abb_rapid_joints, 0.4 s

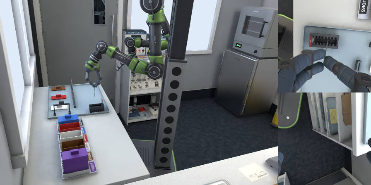R joints -12 -40 135 0 -112 -9, 224 -175 128, 35 18 -92, 87 31 39, 126, tips 0 -75 146, 12 74 147, -12 74 147. L joints -11 -14 126 -25 -84 -157, 393 227 178, -11 15 -98, 94 35 -6, 0, tips 0 6 144, 12 -7 146, -12 -7 146. Torso joints 758. Base. Camera 136 1503 746, -2 -90 -43, -100 -1 7
T_ROB_R: MoveAbsJ [-12.1,-40.4,135.3,0.3,-112.0,-8.8], vmax, fine, tool0;
T_ROB_R: g_MoveTo 126.1;
T_ROB_R: Set_thumb [0.0,-74.9,145.6];
T_ROB_R: Set_index [11.5,73.7,146.7];
T_ROB_R: Set_middle [-11.5,73.7,146.7];
T_ROB_L: MoveAbsJ [-10.6,-14.0,126.3,-25.3,-83.6,-156.6], vmax, fine, tool0;
T_ROB_L: g_MoveTo 0.0;
T_ROB_L: Set_thumb [0.0,5.9,144.5];
T_ROB_L: Set_index [11.5,-6.5,146.1];
T_ROB_L: Set_middle [-11.5,-7.1,145.8];
Set_torso [757.6];
Set_base [0.0,0.0,0.0];

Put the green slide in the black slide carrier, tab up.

T_ROB_R: Set_index [11.5,73.6,146.8];
T_ROB_R: Set_middle [-11.5,73.6,146.8];
T_ROB_L: MoveAbsJ [-12.4,-17.8,127.7,-27.7,-82.9,-155.1], vmax, fine, tool0;
T_ROB_L: g_MoveTo 0.1;
T_ROB_L: Set_thumb [0.0,-8.3,136.9];
T_ROB_L: Set_index [11.5,4.9,140.2];
T_ROB_L: Set_middle [-11.5,3.2,140.7];
Set_base [0.2,-0.2,0.0];
